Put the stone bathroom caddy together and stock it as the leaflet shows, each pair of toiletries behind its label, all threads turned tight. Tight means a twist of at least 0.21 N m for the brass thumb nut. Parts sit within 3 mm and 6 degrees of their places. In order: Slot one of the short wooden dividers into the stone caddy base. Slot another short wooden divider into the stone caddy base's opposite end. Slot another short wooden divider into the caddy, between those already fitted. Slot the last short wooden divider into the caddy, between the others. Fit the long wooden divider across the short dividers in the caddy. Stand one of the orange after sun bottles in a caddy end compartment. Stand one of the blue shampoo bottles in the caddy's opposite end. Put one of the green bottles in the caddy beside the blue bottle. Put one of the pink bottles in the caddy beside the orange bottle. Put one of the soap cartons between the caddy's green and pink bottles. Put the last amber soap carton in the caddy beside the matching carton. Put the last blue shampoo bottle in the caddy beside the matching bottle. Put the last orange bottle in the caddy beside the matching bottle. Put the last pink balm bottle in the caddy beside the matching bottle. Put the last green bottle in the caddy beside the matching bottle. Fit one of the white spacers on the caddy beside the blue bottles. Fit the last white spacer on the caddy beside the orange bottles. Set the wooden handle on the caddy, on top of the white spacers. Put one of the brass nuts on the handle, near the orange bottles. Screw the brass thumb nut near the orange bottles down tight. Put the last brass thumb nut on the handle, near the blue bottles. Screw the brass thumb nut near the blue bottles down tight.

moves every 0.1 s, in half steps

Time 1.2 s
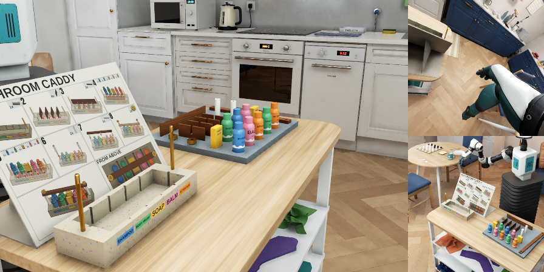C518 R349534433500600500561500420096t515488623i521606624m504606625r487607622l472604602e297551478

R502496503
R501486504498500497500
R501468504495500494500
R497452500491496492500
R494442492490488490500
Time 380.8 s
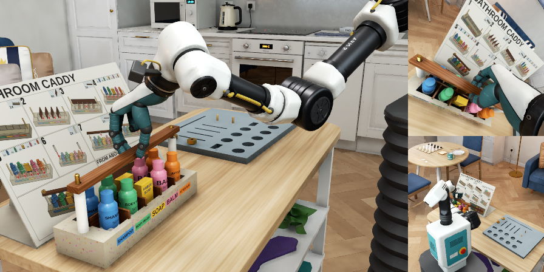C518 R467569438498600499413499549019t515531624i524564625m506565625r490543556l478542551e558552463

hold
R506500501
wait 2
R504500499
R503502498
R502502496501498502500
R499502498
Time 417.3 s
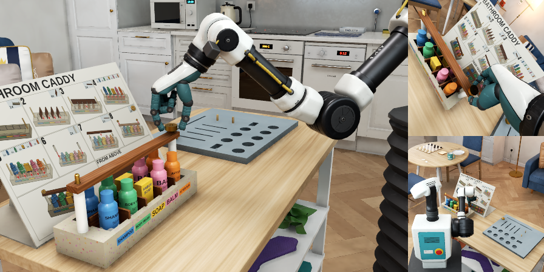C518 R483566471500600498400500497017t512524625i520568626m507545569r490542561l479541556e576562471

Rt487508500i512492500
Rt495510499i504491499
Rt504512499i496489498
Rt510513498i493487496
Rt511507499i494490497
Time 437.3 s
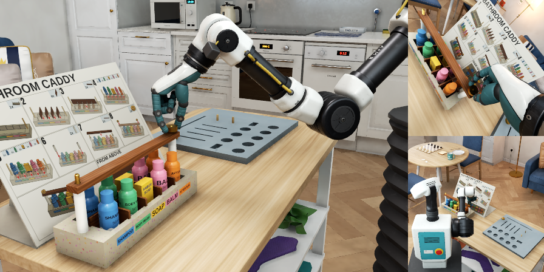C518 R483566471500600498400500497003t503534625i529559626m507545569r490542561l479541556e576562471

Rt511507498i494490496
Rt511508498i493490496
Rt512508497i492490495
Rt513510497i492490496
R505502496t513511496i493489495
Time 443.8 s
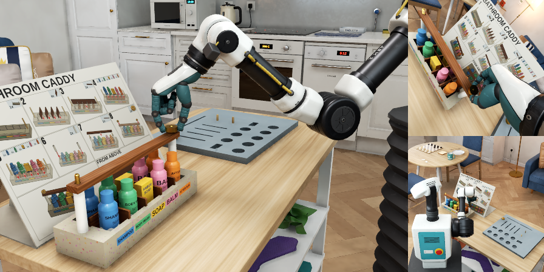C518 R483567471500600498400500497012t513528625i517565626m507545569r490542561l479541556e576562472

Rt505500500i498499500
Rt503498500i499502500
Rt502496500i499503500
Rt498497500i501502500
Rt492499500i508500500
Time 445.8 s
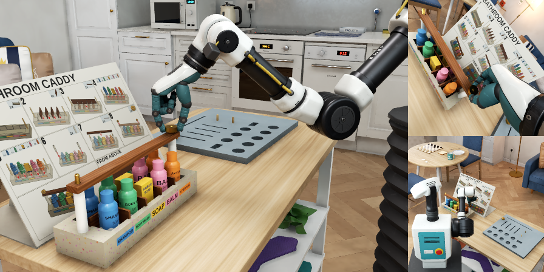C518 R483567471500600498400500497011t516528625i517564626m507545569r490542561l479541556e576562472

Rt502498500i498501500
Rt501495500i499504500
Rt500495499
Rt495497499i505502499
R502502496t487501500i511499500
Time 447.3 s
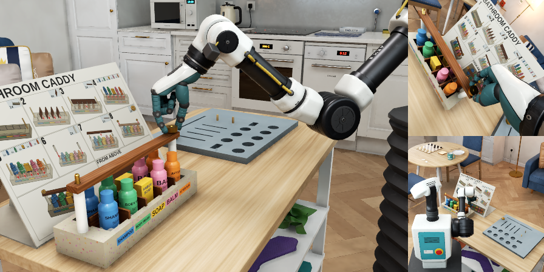C518 R483567471500600498400500497005t505532624i527560626m507545569r490542561l479541556e576562471

Rt513509497i493490496
Rt513510497i493490496
Rt512512496i494488496
hold
Rt507512497i499489497
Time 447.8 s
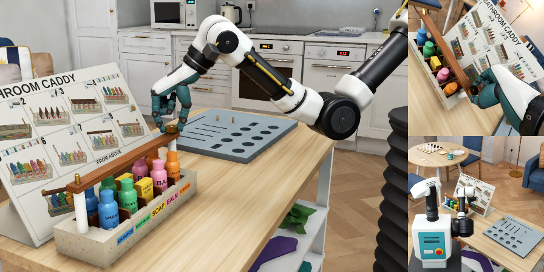C518 R483567470500600498400500497011t511528624i517563626m507545569r490542561l479541556e576562472

Rt506506499i500495499
Rt505498500i499503500
Rt505496500i498505500
Rt503496500
Rt500497500i500502500
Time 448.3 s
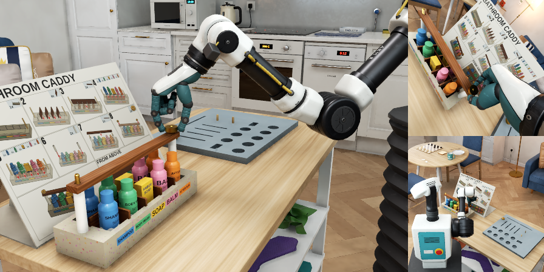C518 R483567471500600498400500497017t518525624i514568626m507545569r490542561l479541556e576562472

hold
Rt499499500i501500500
Rt500501500i500501500m500500501
Rt498501500m499499504r500500502l500500501
Rl500500502
hold
Rt499497501i500505501m500499505
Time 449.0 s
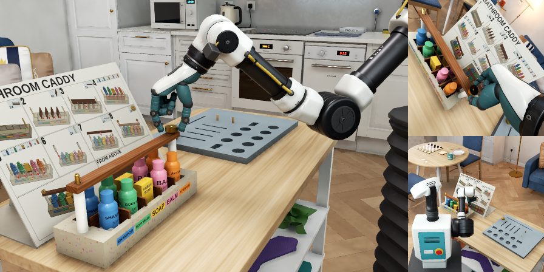C518 R483567471500600498400500497017t515524624i515569626m506544573r490542563l478541558e576562471

Rt499487502i501514502m499502520
Rt500478501i503523501m499523542r500499501l500499500
Rt500469498i506528498m498547546l500499501
Ri505518498m501559531r500500501
Rt500485497i506513497m501543511r500500502
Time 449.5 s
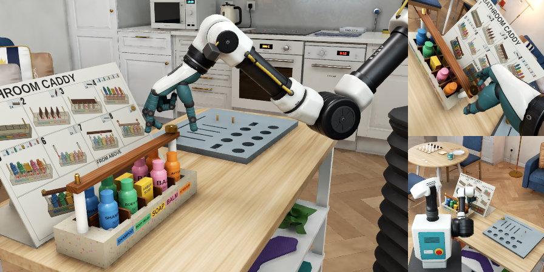C518 R483567471500600498400500497084t515494625i520600626m505585625r490541564l478540559e576562471

Rl501500501
Rm501507499r500499501
hold
Rt500508501i500496501m500496499
R505500496503496500500t500516501i500488501m500488499
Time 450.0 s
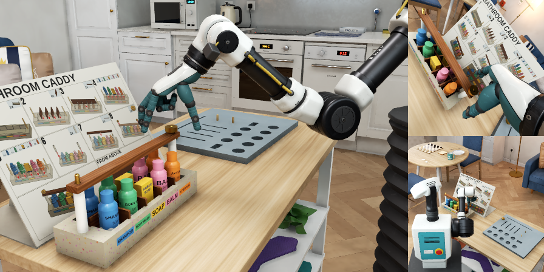C518 R483567471500600498400500497096t515492624i524603625m506603625r490540566l479540560e576562471

R505500496503492500500t500515501i500487501m500488500
R505500496503484500500t500512500i500489500m500487500
R503500498500478500500t500513500i500489500m500487501
R503500498500474500500t500514500i500489500m500488500
R504500495501472502500t500514500i500489500m500488500
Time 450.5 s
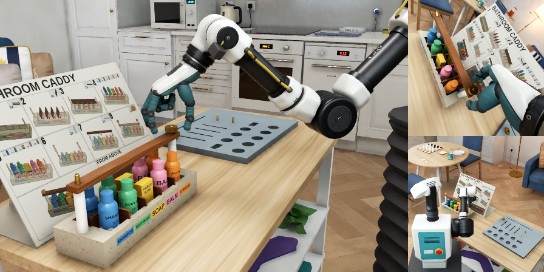C518 R483567471501600499402500481053t515515624i524583626m506583625r490540566l479540560e575562474

R504500495503472500500t500504500i500489500m500488500
R504502495503474500500t500502500i500495500m500495500
R503500498501480502500t500502500i500494500m500495500
R505500496501486502500
R505500496500492500500t500504499i500495499m500496499
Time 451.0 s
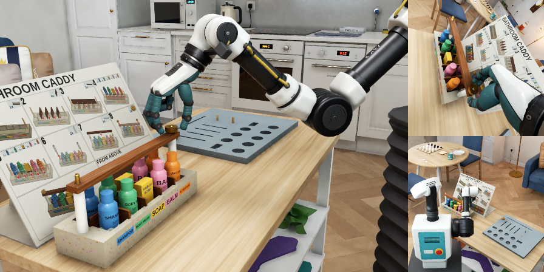C518 R483567471500600501407500464037t515521624i524573626m506573625r490540566l479540560e574562478

R504500495t500501500i500499500m500499500
hold
Rt500503500i500496500m500496500
Rt500504500i500494500m500495500
Rt500505500i500494500m500495500
Rt500504500i500495500m500495500
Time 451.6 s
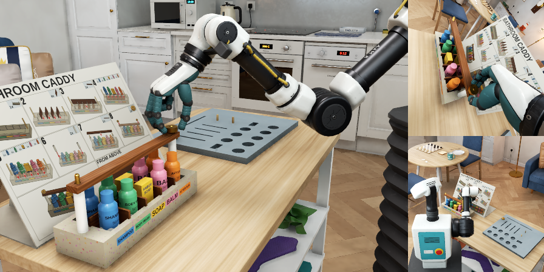C518 R483567471500600500407500463027t515525624i524567626m506567625r490540566l479540560e574562478

Rt500504500i500494500m500495500
Rt500504500i500499500m500495500
Rt500501500m501500500
Rt501510498i499493498m500495498r500500499l500500499
Rt502520493i498487496m500490495r500500497l500500497
Rt502521493i498486496m499489495
Rt502521493i498486496m499488495r500500497
Rr500500497l501501498
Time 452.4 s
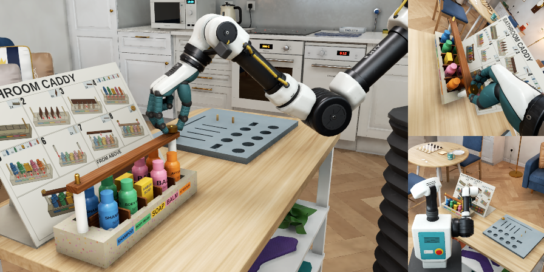C518 R483567471500600500407500463019t515529624i525564626m506564625r490540562l479540557e574562478

Rt502521493l501501498
Rt502523492i497486495m500488495r500500497l501501498
Rr500501497l500500498
Rl500500498
R505500496501506502500t502528489i497484494m499486494r500501497l500500498
R505500496501518502500t503530488i497483494l500501498
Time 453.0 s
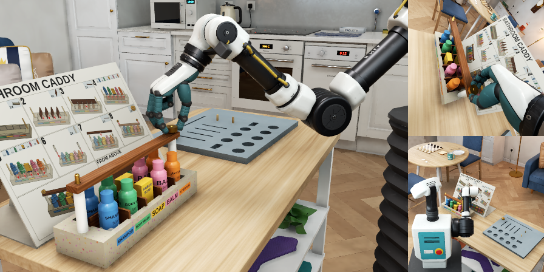C518 R483567471500600500407500464019t515529624i524564626m506563625r490541558l479541553e574562478

R505500496501530502500t503529488m499485494r500501498
R502500496500536500500l500501499
R502500496500538500500r500501499
R502500496503536500500
R503500498503536500500
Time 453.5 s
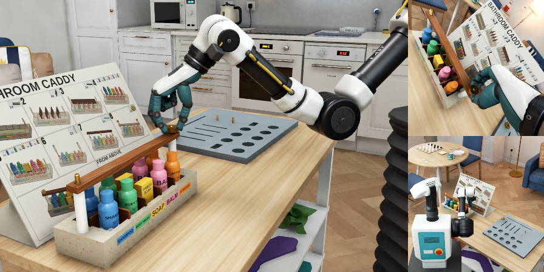C518 R483567470500600500400500493017t511531623i525563626m505563625r490542556l478542551e576562471

R503498498501538502500t509528489r499501500
R502500499501538502500
R502500499500538500500
R503498498502538499500
R503500498502538499500
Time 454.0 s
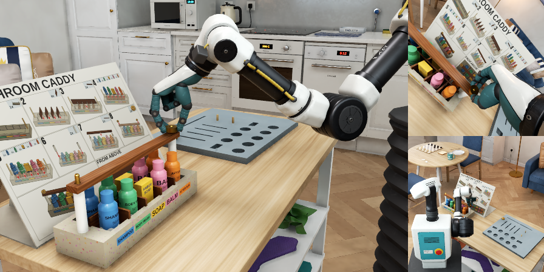C518 R483567470500600500403500526016t510531623i525562625m505562625r489543556l478542551e577561465

R503500498503534500500t511529489i496483494
R502500499501524502500
R503498500501516502500t513529488i496484494
R503498500500514500500
R504500499500514500500t514529488
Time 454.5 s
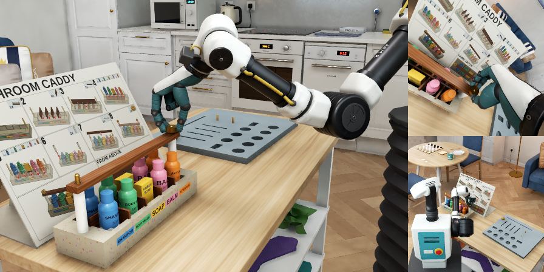C518 R483567470499600500410499543016t509530623i525561625m505562625r489543556l478542551e577559462

R504500499500514500500
R504500499502514499500t515530488
R503500500502514499500
R503500500502514499500
R504500499501514502500t516530487
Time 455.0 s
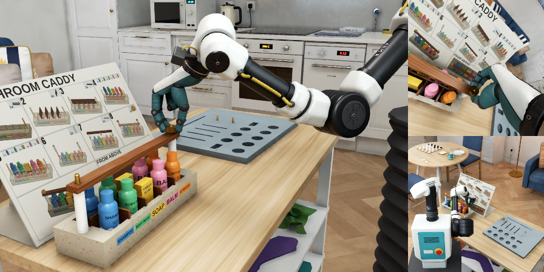C518 R483567470500600500416500554016t510530624i525561625m505563625r489543556l478542551e576558460

R503500500501514502500
R503500500500514500500
R503500500500512500500
R506500501500496500500
hold
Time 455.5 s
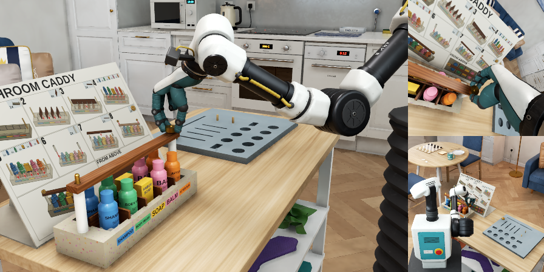C518 R483567470500600500420499560016t513530624i525561625m505563625r489543556l478542551e576557460

Rt514530487i495483493m500485493
hold
hold
R506500501500500500500
hold
hold
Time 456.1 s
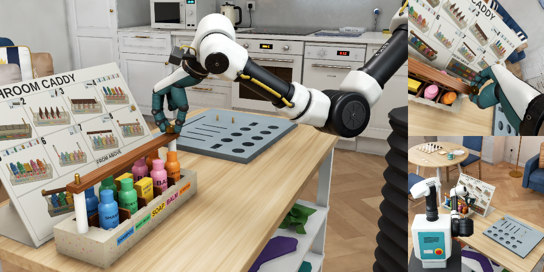C518 R483567470499600500418500557017t515530624i525562625m505563625r489543556l478542551e576558460

hold
Rt507519494i497490496m501491496
Rt501503499i499498499m500498499
Rt500498500i500502500m500502500
R506500501t500496500i500503500m499503500
Rt501493500i500508500m500508500r500499501l500499501
Rt500491500i500510499m501508500r500500503l500500503
Rt500494500i499508500r500499504l501498505
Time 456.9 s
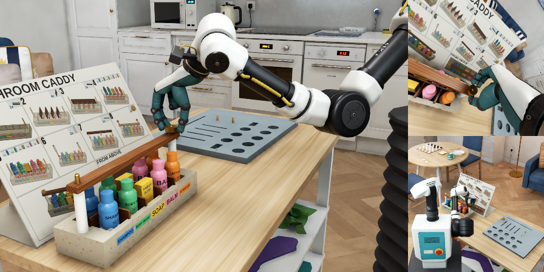C518 R484567471500600500418500558033t515522624i525570625m505570625r490542557l478541552e576558460

Rt500498500i499503500l500499503
Rt500501500m501501500r501497504l501498504
Rr500498504
Ri500499500l501499503
Rr500500502
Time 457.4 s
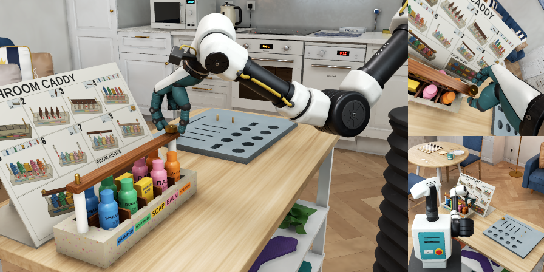C518 R483567471500600500418500558037t515521624i524573625m506573625r490540564l479539559e576558460

Rr500500502l500500502
hold
hold
hold
R504502495501500502500
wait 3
Ri500501500
Rt500494501i499508501m499493497
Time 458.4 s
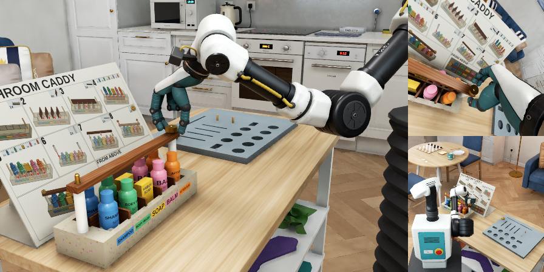C518 R483567470499600500418499558037t515520624i524573626m506573625r490540566l478539560e576558460

Rt499483502i496519502m499481483
Rt500476501i493526500m499472464
Rt500474498i493521498m500479457
R504498492500500500500t501482497i495514496m500488468
R504498495m501498487
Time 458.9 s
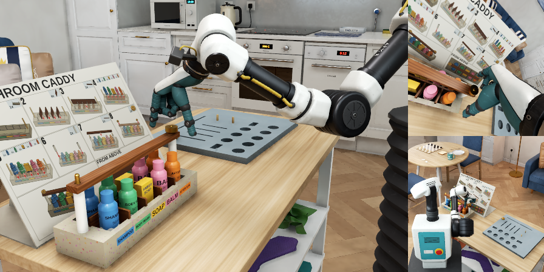C518 R483567470499600500419499558068t515490624i516602625m505544579r490540566l478539560e576558460

Rm501499494
Rt500499500m501499495
hold
Rm500500499
B502502500
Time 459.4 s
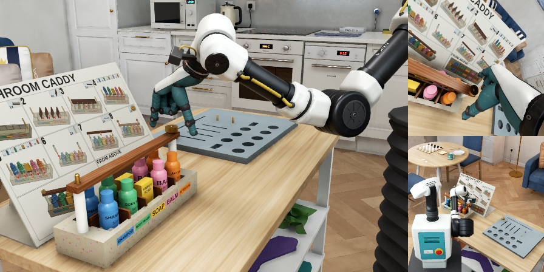C518 R483567470499600500419499558069t516488623i515601625m506543574r490540566l478539560e576558460

B508508500
B517518500
B527529501
B535538501
B539543501
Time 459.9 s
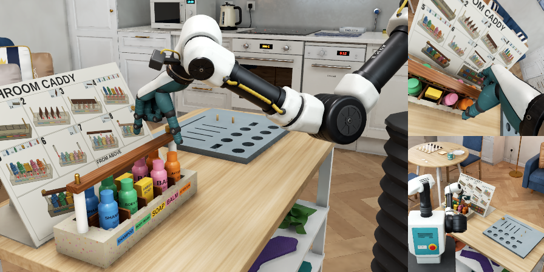C518 R474567454499600500418499558069t516488623i515601625m506543574r490540566l478539560e569557446

B540544501
B539542501
B535537500
B526528500
B516518501
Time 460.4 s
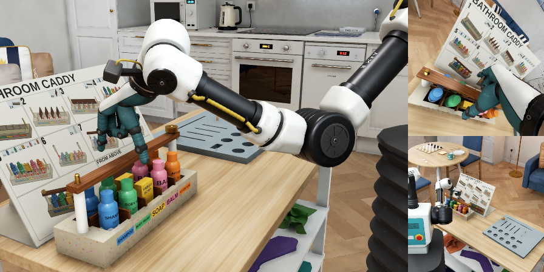C518 R462567431500600500418499558069t516488623i515601625m506543574r490540566l478539560e556558423

hold
hold
hold
hold
hold
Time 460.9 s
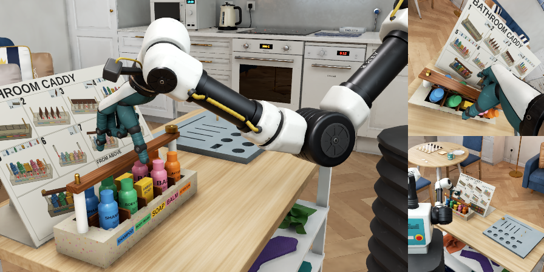C518 R462567431499600500418500558069t516488623i515601625m506543574r490540566l478539560e555558421

hold
hold
hold
hold
hold
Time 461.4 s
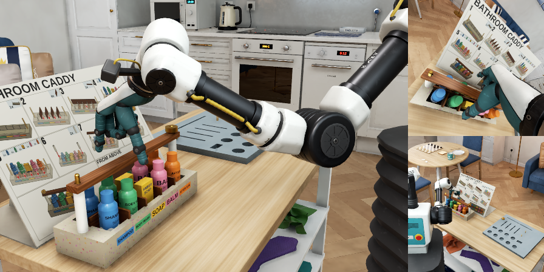C518 R462567431499600500418499558069t516488623i515601625m506543574r490540566l478539560e555558421

R504500499500500500500
hold
hold
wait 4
R507498509
R514496525500502500500
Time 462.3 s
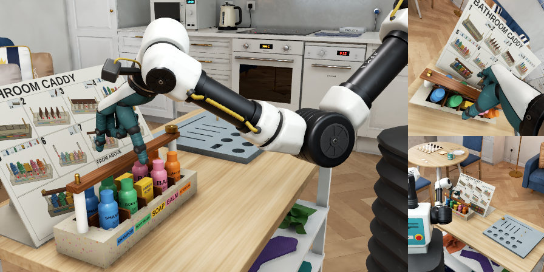C518 R462566432499600500418500558069t516488623i515601625m506543574r490540566l478539560e555558422

R520494545500504500500
R525490562500506500500
R529486579501506502500
R533486591501508502500t500510501i500495500
R532484599502510499500t500516501i500489500
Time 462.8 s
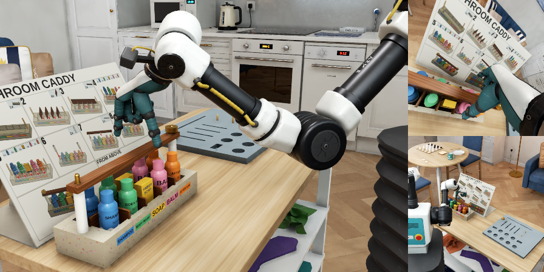C518 R468564449499600500422499562066t516490624i515600626m506543574r490540566l478539560e555563433

R531484605502510499500t499515501
R530482606502510499500t499512500
R528484608500512500500t500513500i500492499
R526486609500514500500t500513500i499488500
R524494608502514499500t500512500i499487500
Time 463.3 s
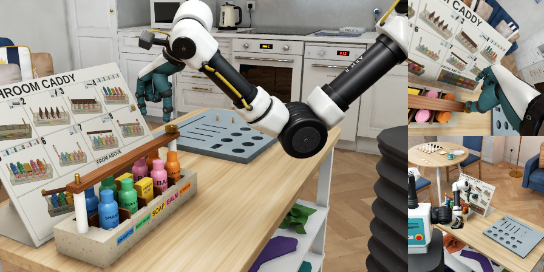C518 R475560477499600499429500570035t515513624i515583625m506543574r490540566l478539560e555565459

R521506608502512499500t500501500i500497500
R519516609502512499500t501511499i502489499m500500498r500501499l501500498
R518524611500514500500t500501500i500496500m500501500r500500501l501500500
R515528607501514502500t500499500i500499500m500500501r500500501
R513538604501512502500t500509498i500490498m500500499r500500499l500500499
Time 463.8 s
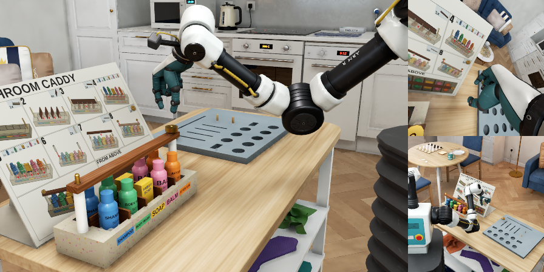C518 R479565505500600499437500578023t515520624i515574625m506544574r490540566l479539560e564561489

R512548600502510499500t500499500i499500500m500500501r500501500l500501500
R511554598500510500500t500499500i500501500l500501500
R510556601501510502500m500500501r500500501l500500501
R509554599501510502500
R508552595501510502500
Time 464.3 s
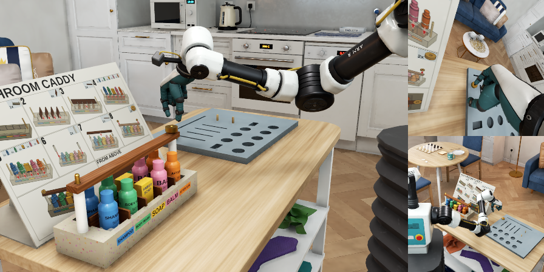C518 R480578531500600500444500583024t515520624i515573625m506544575r490540566l479539560e575553508

R507546583501508502500
R508540569501506502500
R508536547
R508532527
R509524511501502502500
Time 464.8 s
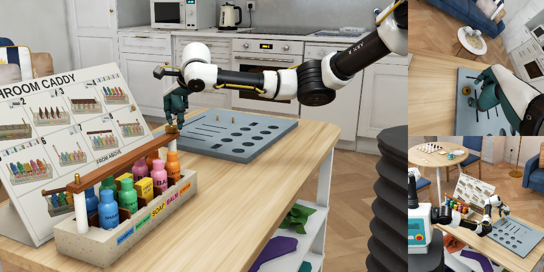C518 R480588546500600499448501585024t515520624i515574625m506543574r490540566l478539560e576551510

R508514504
hold
R507500499
hold
hold
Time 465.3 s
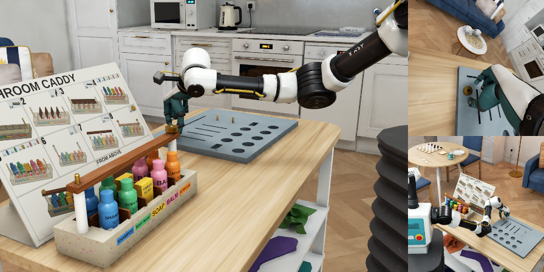C518 R480591547500600500448500585024t515520624i515574625m506543574r490540566l478539560e576553509

hold
R504508499
R500520497500500500500
R500528497
R503524498
R507512499501500502500
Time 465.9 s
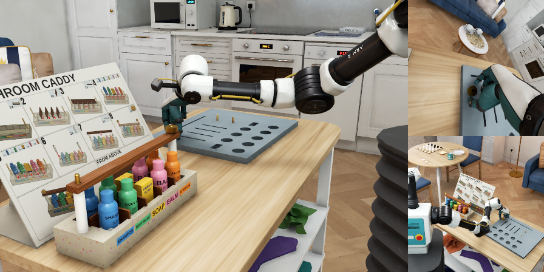C518 R478597547501600499448501585024t515520624i515574625m506543574r490540566l478539560e574555505

hold
hold
Rt500505500i500496500
hold
Rt500505500
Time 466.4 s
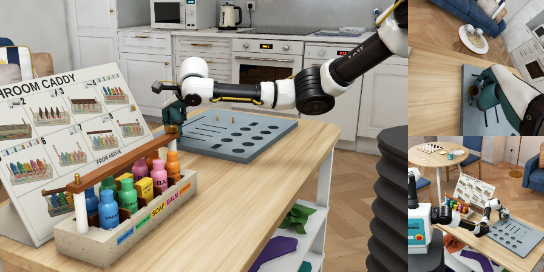C518 R478597547500600500447500585019t515523624i516571625m506543574r490540566l478539560e574555505

Rt500504500i500497500
Rt500503500i500497500
Rt500503500i500497500
Rt500504500i500497500
Rt500504500i500497500
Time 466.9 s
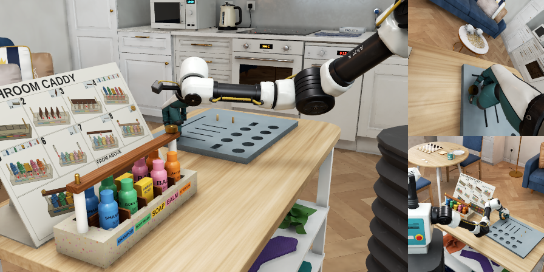C518 R478597546500600500447500585013t515527624i516567625m506543574r490540566l478539560e574555505

Rt500499500i500499500
Rt500503499i500497499m500500499l500500499
Rt501508498i501493498m500500497r500500497l500500497
Rt501512497i501490497l501500497
Rm500500497r500500497
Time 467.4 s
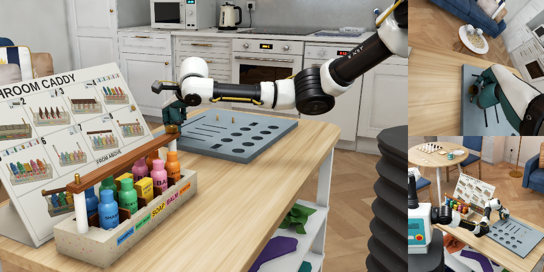C518 R478597547500600500447500585011t515529624i516566625m506543572r490540564l478539558e574555505

Rm500500497r500500497l501501497
Rm500500497
Rm500500497r500500497
Rm500500497r500500497l500500498
hold
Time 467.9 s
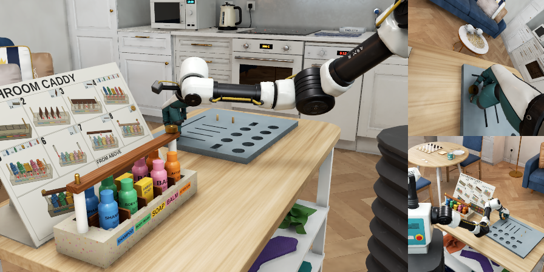C518 R478597547500600500447500585010t515529624i516566625m506544567r490540560l479540554e574555505

R508488501m500500497r500501497l500500498
R510474500
R509460488501498502500
R508452468501494502500m500501498r500501499l500501499
R507446447501490502500
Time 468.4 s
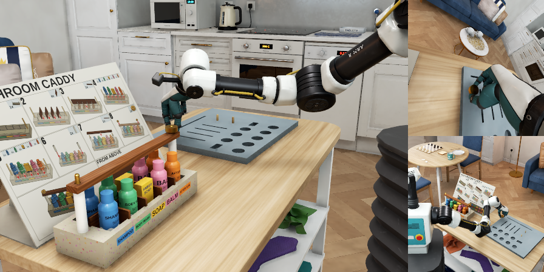C518 R478590542500600500445500583011t515529624i515566625m507544564r490541557l478541552e576554507

R505444425500484500500
R501442410500478500500r499501499l500501499
R499442402500474500500
R497440398500472500500
R496442397499470498500
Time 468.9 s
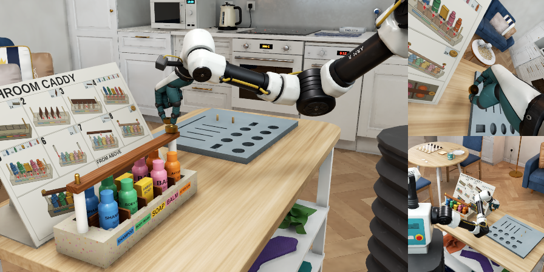C518 R477576519500600501429499570011t515529624i515566625m507545563r490542556l478542551e575556505

R493448394497468500500
R494458391499464498500
R491464391500462500500
R488464387500460500500
R487466389500460500500
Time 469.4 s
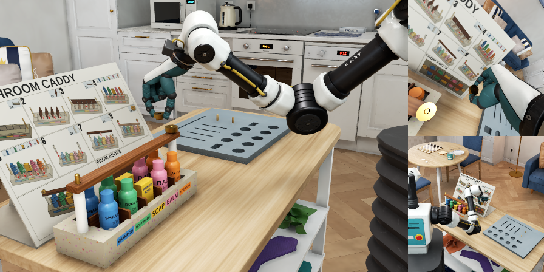C518 R474565493500600500410500544011t515529624i515566625m507545563r490542556l478542551e566562489

R485466390500460500500
R485470393500460500500
R482478392499460498500
R480486394502460499500
R479490392502460499500
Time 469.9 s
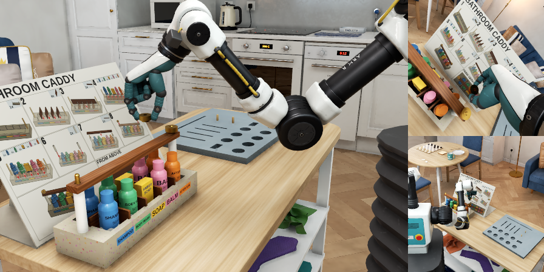C518 R470560469500600500401500515011t515529624i515566625m507545563r490542556l478542551e555564466

R478490390500460500500
R475488390500460500500
R472488390501460502500
R471488388501460502500
R470488387498462501500
